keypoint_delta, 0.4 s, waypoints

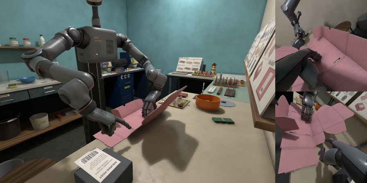R -129 332 459, -4 100 0, 99 4 16, 0, tips 35 77 95, 33 142 96, 6 40 65, -13 38 59. L 79 367 753, 6 99 -8, 65 3 76, 96, tips 17 11 121, 29 -106 123, 6 -107 125, -18 -106 121. Base. Camera 1204, 0 30 96, 100 1 0

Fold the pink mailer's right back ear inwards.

R533525489496499497495500499t500500500i500500500m500499500r500500501 L500514499494498500506503515t501496501i500500500m500506501r500500500
